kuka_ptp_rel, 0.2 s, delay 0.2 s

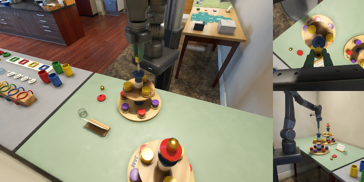R joints -34 17 95 0 69 44, 423 166 324, 0 0 -100, 17 99 0, 22. Torso joints 458. Base. Camera 800 498 626, -51 -48 -72, -66 75 -3

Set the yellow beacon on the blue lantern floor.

PTP_REL {A1 0.11, A2 1.20, A3 1.43, A4 0.00, A5 -2.63, A6 -0.11}
GRIP(11.0)
